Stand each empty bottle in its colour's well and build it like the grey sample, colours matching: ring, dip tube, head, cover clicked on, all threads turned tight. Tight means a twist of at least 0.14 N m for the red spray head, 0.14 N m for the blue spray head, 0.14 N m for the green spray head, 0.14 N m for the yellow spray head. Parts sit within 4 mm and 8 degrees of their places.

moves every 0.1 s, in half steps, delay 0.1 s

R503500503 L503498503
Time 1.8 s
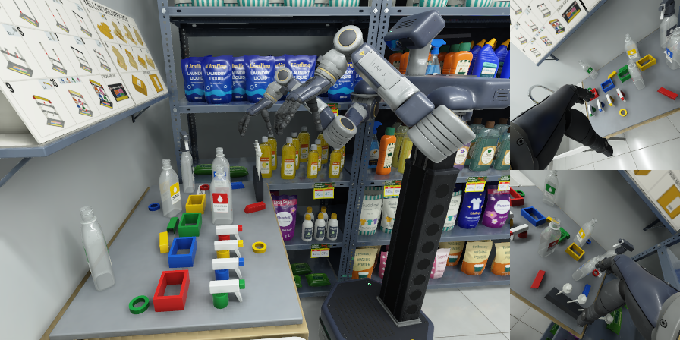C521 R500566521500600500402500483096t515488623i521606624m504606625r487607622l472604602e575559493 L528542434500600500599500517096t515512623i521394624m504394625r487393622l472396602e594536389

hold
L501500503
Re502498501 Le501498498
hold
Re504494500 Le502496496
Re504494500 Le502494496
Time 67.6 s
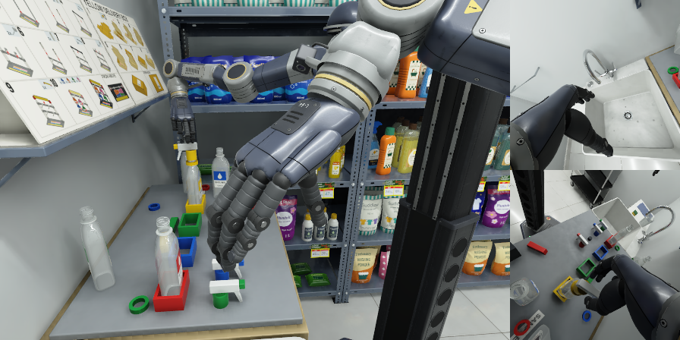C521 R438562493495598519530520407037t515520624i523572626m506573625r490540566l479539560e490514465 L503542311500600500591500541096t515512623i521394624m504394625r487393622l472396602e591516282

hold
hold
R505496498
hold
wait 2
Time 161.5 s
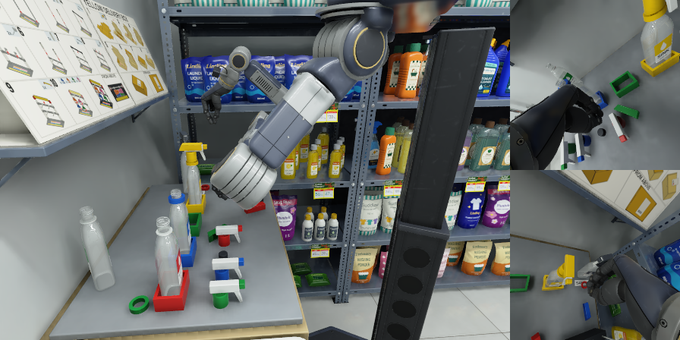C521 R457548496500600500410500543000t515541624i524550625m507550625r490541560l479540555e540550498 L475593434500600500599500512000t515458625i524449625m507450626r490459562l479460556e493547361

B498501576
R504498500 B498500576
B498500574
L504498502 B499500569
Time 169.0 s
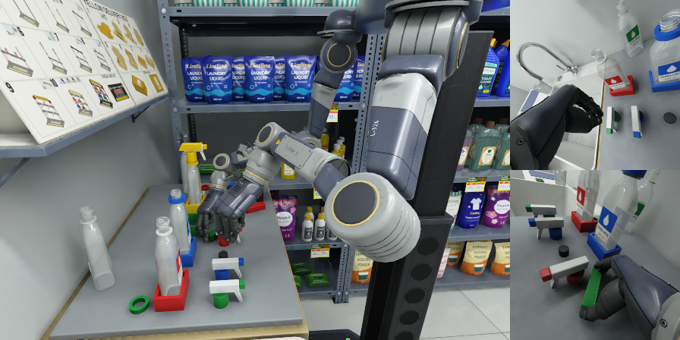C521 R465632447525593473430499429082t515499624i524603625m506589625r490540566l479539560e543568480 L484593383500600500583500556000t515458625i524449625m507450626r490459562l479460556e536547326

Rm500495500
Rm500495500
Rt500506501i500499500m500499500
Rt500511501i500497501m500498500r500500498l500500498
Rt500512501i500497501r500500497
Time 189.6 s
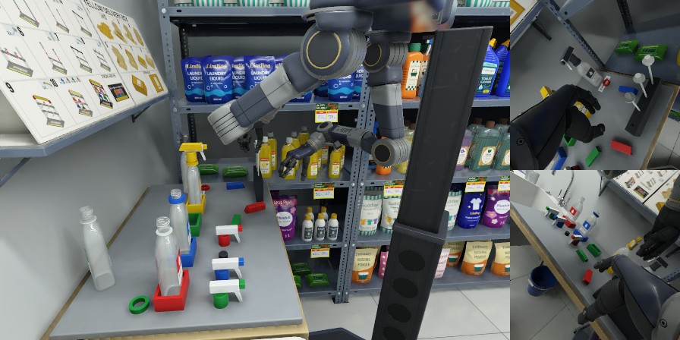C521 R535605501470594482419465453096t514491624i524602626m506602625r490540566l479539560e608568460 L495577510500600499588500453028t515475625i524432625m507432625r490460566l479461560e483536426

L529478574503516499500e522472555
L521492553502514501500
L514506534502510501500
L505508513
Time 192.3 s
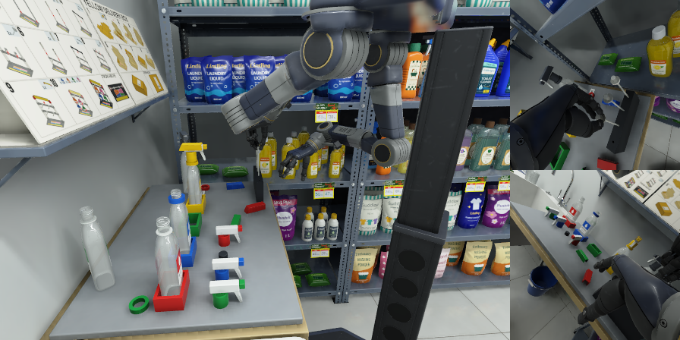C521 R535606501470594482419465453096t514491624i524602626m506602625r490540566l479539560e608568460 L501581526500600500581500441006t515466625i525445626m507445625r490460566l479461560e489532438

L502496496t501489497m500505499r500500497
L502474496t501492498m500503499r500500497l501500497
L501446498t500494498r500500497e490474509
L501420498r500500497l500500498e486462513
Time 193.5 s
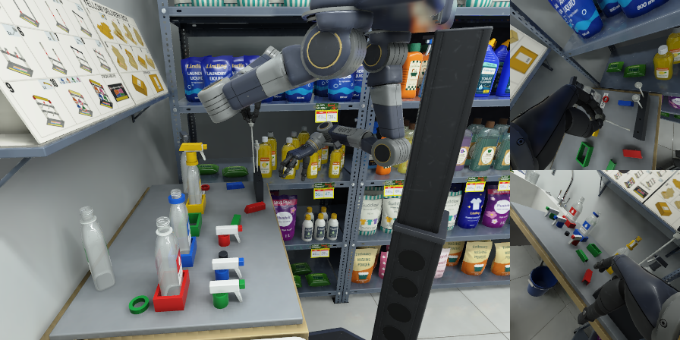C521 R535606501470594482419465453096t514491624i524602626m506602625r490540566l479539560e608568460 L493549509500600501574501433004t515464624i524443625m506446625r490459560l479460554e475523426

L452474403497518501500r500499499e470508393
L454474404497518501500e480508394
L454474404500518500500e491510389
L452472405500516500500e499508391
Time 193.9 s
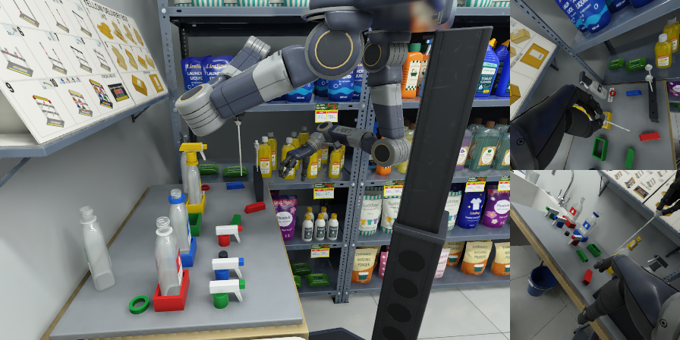C521 R535606501470594482419465453096t514491624i524602626m506602625r490540566l479539560e608568460 L482543488499600500564501423004t515464624i524444625m507447625r490458559l478459553e468525403

L450470404500516500500
L450470404498518499500
L452470405498518499500
L453470408499518502500e526502413
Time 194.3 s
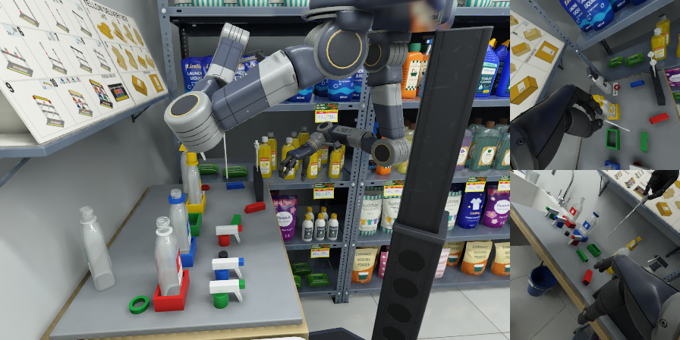C521 R535605501470594482419465453096t514491624i524602626m506602625r490540566l479539560e608568460 L470537467499600501554501416004t515464624i524444625m507447625r490458558l478459553e470527379

L453470408499518502500e530498421
L451468407500518500500e530496430
L451466407500518500500
L451466407499518502500
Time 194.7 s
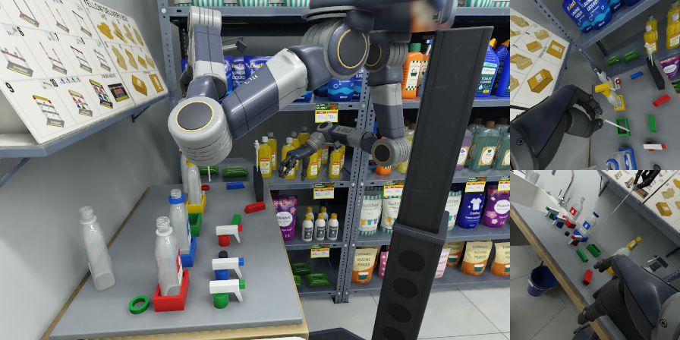C521 R535605501470594482419465453096t514491624i524602626m506602625r490540566l479539560e608568460 L459531446499600501542502409004t515464624i524444625m507447625r490458558l478459553e477528361

L452468410497518501500
L457470418498516499500
L462474431500514500500
L472488449500510500500
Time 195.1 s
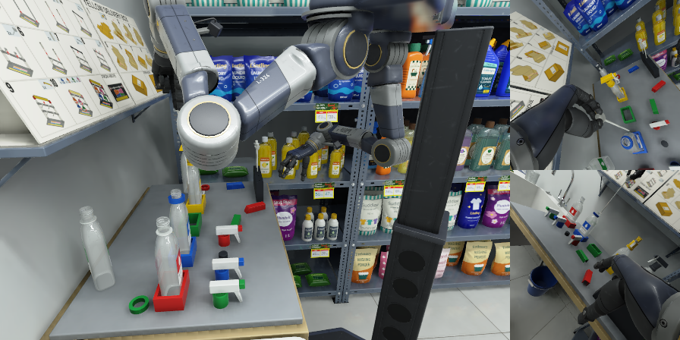C521 R535605501470594482419465453096t514491624i524602626m506602625r490540566l479539560e608568460 L448524427499600501530502404004t515464624i524444625m507447625r490458558l478459553e481526353

L482500466499508502500e508494486
L492502483
hold
hold
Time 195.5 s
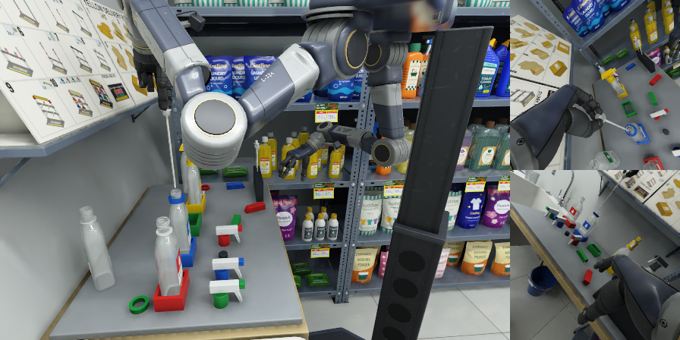C521 R535605501470594482419465453096t514491624i524602626m506602625r490540566l479539560e608568460 L443523418499600502523502403004t515464624i524444625m507447625r490458558l478459553e483525350

hold
hold
hold
L506498502
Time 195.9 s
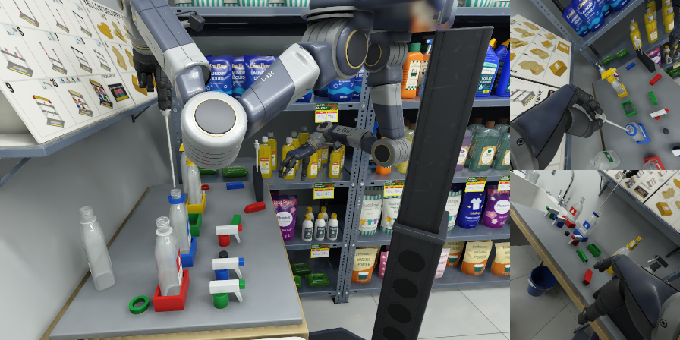C521 R535606501470594482419465453096t514491624i524602626m506602625r490540566l479539560e608568460 L443523419498600501524502403004t515464624i524444625m507447625r490458558l478459553e483525350

L507498503
hold
hold
L501508507
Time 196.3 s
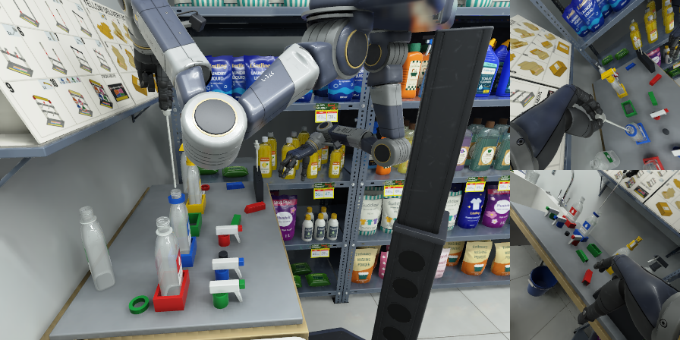C521 R535605501470594482419465453096t514491624i524602626m506602625r490540566l479539560e608568460 L443523419498600501524502403004t515464624i524444625m507447625r490458558l478459553e483525350

L499520513
L501538509
L504558502
L504580495
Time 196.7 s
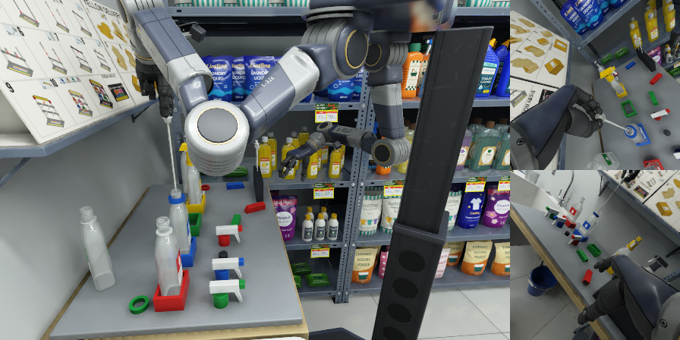C521 R535606501470594482419465453096t514491624i524602626m506602625r490540566l479539560e608568460 L443529421499600501524502403004t515464624i524444625m507447625r490458558l478459553e484528351

L504596495502500501500e549562502
L504604495e556562502
L504604495502500501500e557562509
L504600495502500501500e555556515
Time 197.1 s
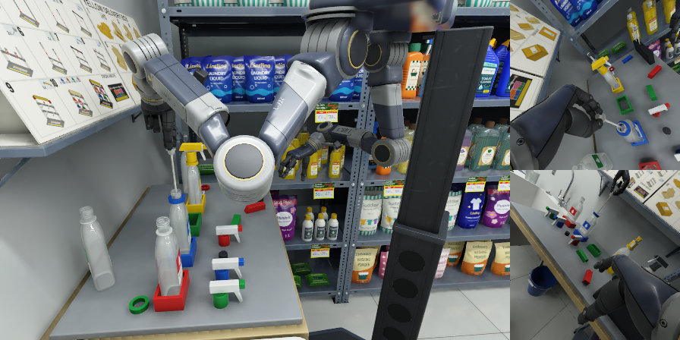C521 R535605501470594482419465453096t514491624i524602626m506602625r490540566l479539560e608568460 L443551420499600502524503403004t515464624i524444625m507447625r490458558l478459553e494541351

L503594497502500501500e552548516
L503584499502500501500e545538517
L503570499e537530516
L503548499e524520510
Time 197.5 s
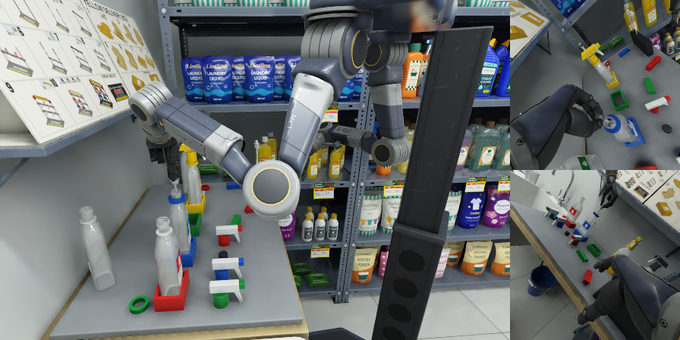C521 R535605501470594482419465453096t514491624i524602626m506602625r490540566l479539560e608568460 L443571419499600504524504403004t515464624i524444625m507447625r490458558l478459553e506552355

L504526500
L503510499
L503504499
hold
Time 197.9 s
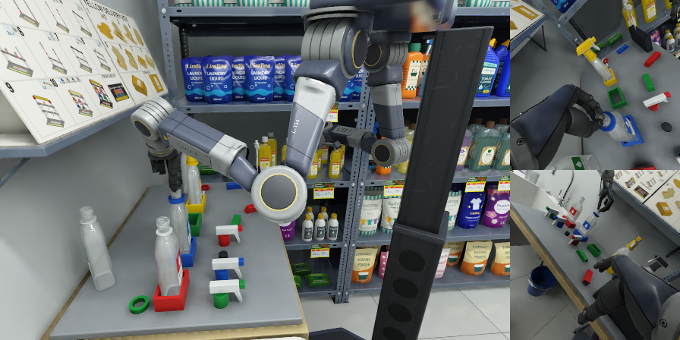C521 R535605501470594482419465453096t514491624i524602626m506602625r490540566l479539560e608568460 L443577419498600504524504403004t515464624i524444625m507447625r490458558l478459553e509555356

hold
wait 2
L502496501t501495499i499503499
L502494501t500498500i500501500m500501500
Lt500501500i500499500m500499500
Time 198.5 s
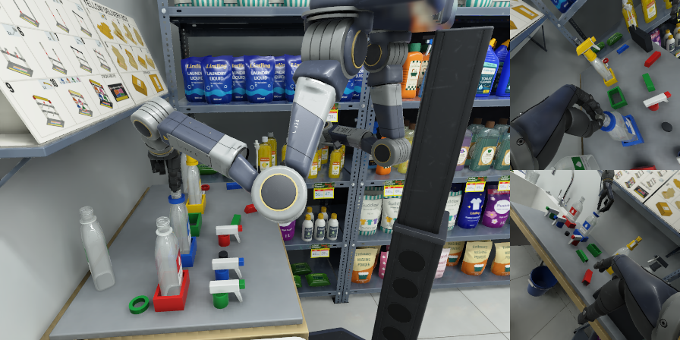C521 R535605501470594482419465453096t514491624i524602626m506602625r490540566l479539560e608568460 L443577419498600504524504403004t516464625i524444625m507447625r490458558l478459553e509555356

Lt500502500i500498500m500497500
Lt500503500i500496500m500496500
Lt500504500i500496500m500495500
Lt500508500i500492500m500489500r500500502l500501502
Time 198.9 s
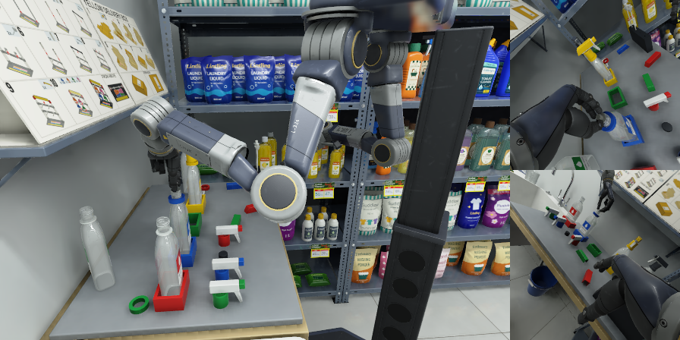C521 R535606501470594482419465453096t514491624i524602626m506602625r490540566l479539560e608568460 L443576419498600504524504403010t515467625i524440625m507443625r490458558l478459553e509555356

Lr500499503l500502503
Lr500502506l500501502
Lt500501500l500500502
Ll500500502
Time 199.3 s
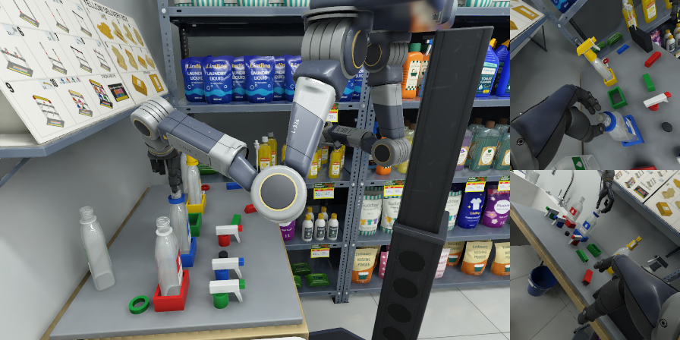C521 R535606501470594482419465453096t514491624i524602626m506602625r490540566l479539560e608568460 L443576419498600504524504403026t515474625i524433625m507433625r490459563l478460556e509555356

Lr500500502
L504498500t500501500i500498500m500498500l500500502
L504480500t500508500i500491500m500491500r500500501
L503458499l501500501
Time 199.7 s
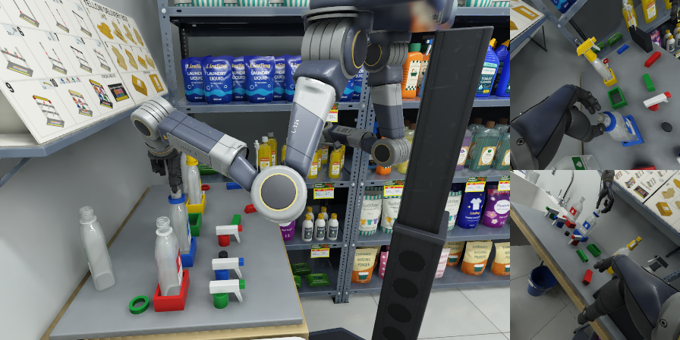C521 R535606501470594482419465453096t514491624i524602626m506602625r490540566l479539560e608568460 L443576419498600504524504403028t515474625i524432625m507432625r490459566l478460558e509555356

L495454487497498512500
L485466470493496525500
L470488452490494533500l500501501
L457508442489494535500e531508489
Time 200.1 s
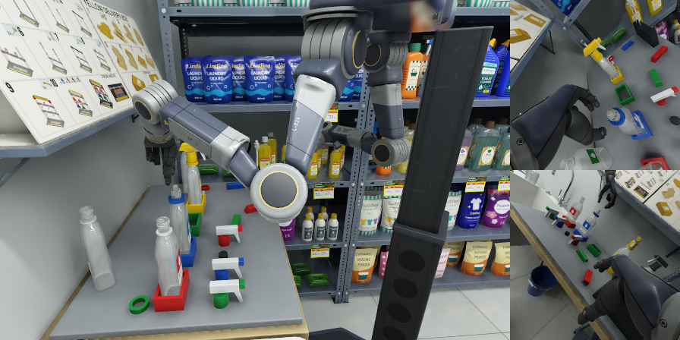C521 R535606501470594482419465453096t514491624i524602626m506602625r490540566l479539560e608568460 L440568414486599501525504403042t515481625i524424625m507424625r490460566l479460559e508553354

L447518442487494536500
L440520446487494536500
L435518453487494536500
L432514460487494536500
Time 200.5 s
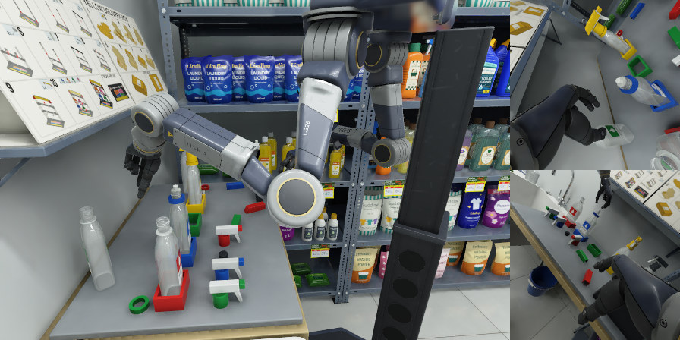C521 R535605501470594482419465453096t514491624i524602626m506602625r490540566l479539560e608568461 L426572402461591491529503404043t515482625i524424625m507424625r490460566l478461560e514555353

L428508469487494536500
L427506477485494535500e493500506
L426502485487494531500e480494502
L428500495490496524500e468488504
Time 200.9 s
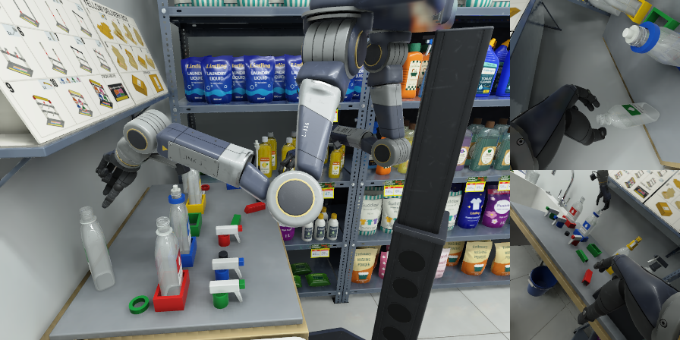C521 R535605501470594482419465453096t514491624i524602626m506602625r490540566l479539560e608568461 L409573395440577479533500405043t515482625i524424625m507424625r490460566l478461560e515556355

L442502503496498514500e465486505
L457506508499500506500e468486504
L477504508
L494498504
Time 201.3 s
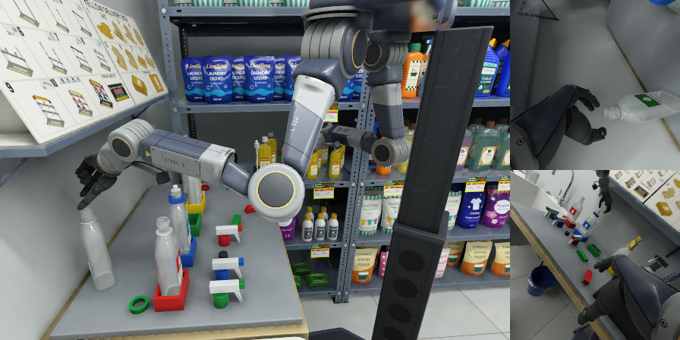C521 R535606501470594482419465453096t514491624i524602626m506602625r490540566l479539560e608568461 L396575395434571476534500406043t515482625i524424625m507424625r490460566l478461560e508553355

hold
hold
L504526500t500496500i500503500m500503500
L504550502t500494500i500505500m500505500
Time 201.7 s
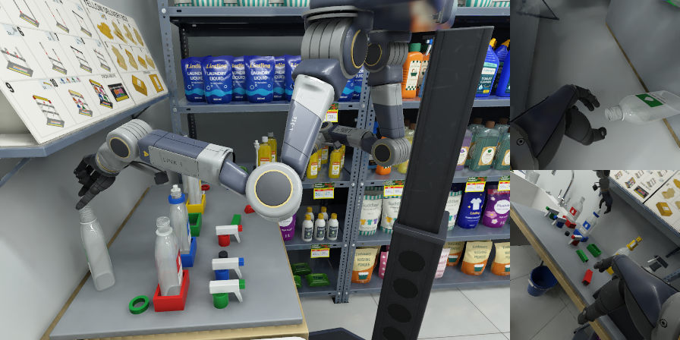C521 R535605501470594482419465453096t514491624i524602626m506602625r490540566l479539560e608568460 L396575395433571476534500406043t515482625i524424625m507424625r490460566l478461560e507553355

L504546502t500494500i500505500m500505500
L504526502t500494500i500505500m500505500
L504510502t500495500i500505500m500505500
Lt500495500i500505500m500505500
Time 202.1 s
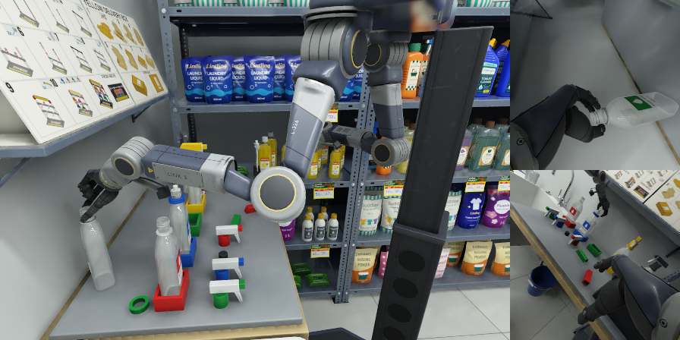C521 R535606501470594482419465453096t514491624i524602626m506602625r490540566l479539560e608568460 L396584395434571476534500406029t515474625i524431625m507431625r490460566l478461560e509555358

Lt499495500i500505500m500505500
L503498499t500499500m500505500
Lt500497499i499502500m500501500
Lt501492498i499503499m500502499r500500499l501500499
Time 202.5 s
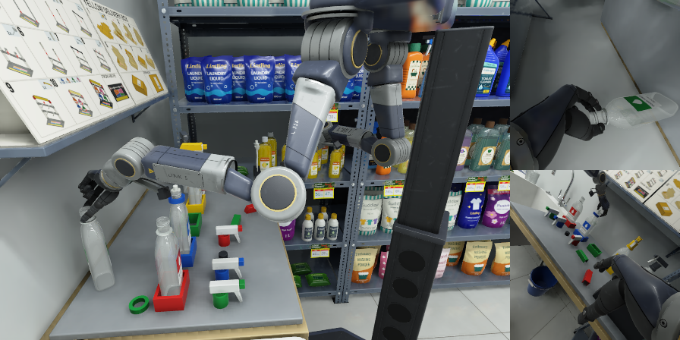C521 R535605501470594482419465453096t514491624i524602626m506602625r490540566l479539560e608568460 L396584395433571476534500406023t515473625i524435626m507435626r490460566l478461560e509555358

Lt501487496i499504498m499503498r500500497l501500497
Lt501486496i499506498m499505498
Lm500506498r500500497l501500497
Li499508498m500506498r500500497l501499497
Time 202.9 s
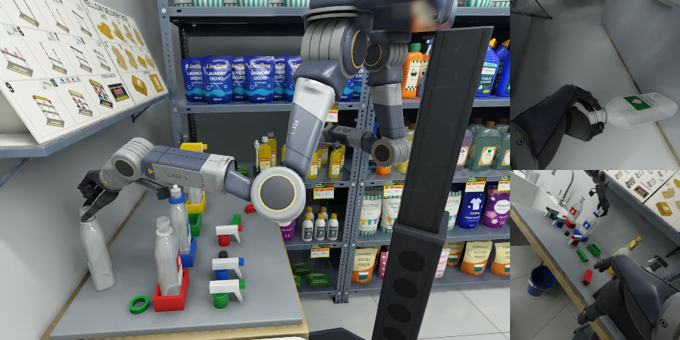C521 R535606501470594482419465453096t514491624i524602626m506602625r490540566l479539560e608568460 L396584395434571476534500406021t515470624i524434625m506435625r490460563l479461557e509555358

hold
L502496501r500500497l500500498
Lr500500497l500500498
hold
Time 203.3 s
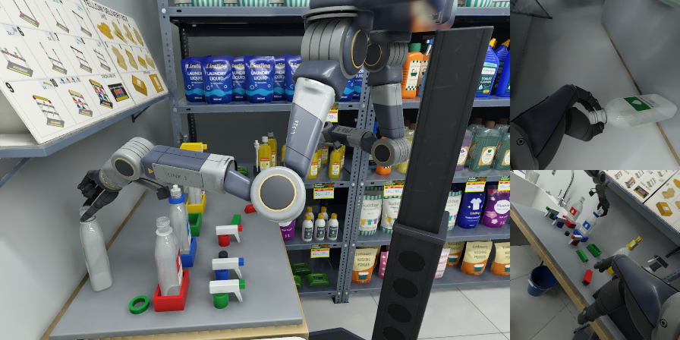C521 R535605501470594482419465453096t514491624i524602626m506602625r490540566l479539560e608568460 L396584395434571476534500406021t515470624i524434625m506435625r490460560l479461554e509555358

hold
L511482505499502502500r500499498l500499499
L518470514500504500500
L533472536501510498500
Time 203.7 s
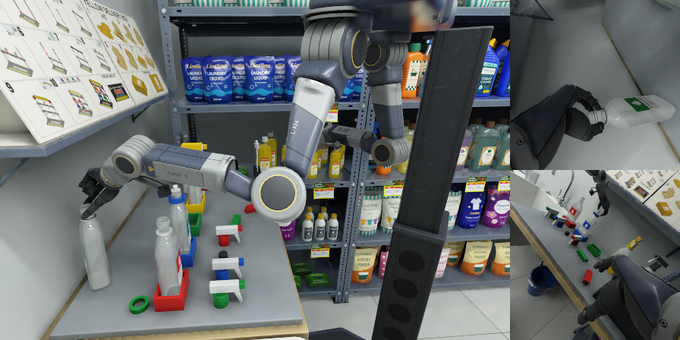C521 R535605501470594482419465453096t514491624i524602626m506602625r490540566l479539560e608568460 L397582396433570477533500406021t515470624i524434625m506435625r490459558l479460552e509555358

L547478557501514498500r499499499l500499499
L553476573501518498500e507506503
L551468579501520498500
L550464580501520498500r500498499
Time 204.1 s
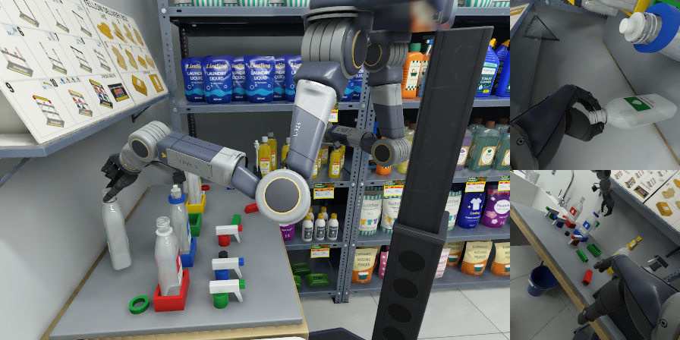C521 R535606501470594482419465453096t514491624i524602626m506602625r490540566l479539560e608568460 L406576409432572485522500402021t515470624i524434625m506435625r490458557l478459551e511557358

L552464581501520498500
L555466580501520498500
L557470579501520498500
L559478580501520498500e483496508
